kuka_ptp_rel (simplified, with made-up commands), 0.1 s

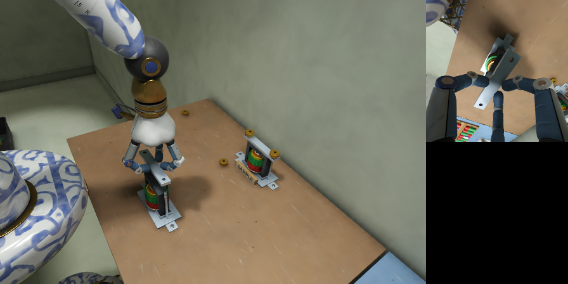R joints 6 10 -5 132 1 39 -12, 374 -62 986, -1 -1 -100, 100 1 -1, 21, tips 0 -23 132, 12 11 130, -13 11 130. Torso joints 582. Base. Camera 216 -487 1430, 45 63 -64, 84 -54 6

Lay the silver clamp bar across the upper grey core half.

PTP_REL {A1 -0.06, A2 0.40, A3 0.06, A4 0.42, A5 0.05, A6 -0.86, A7 0.06}
GRIP(6.6)
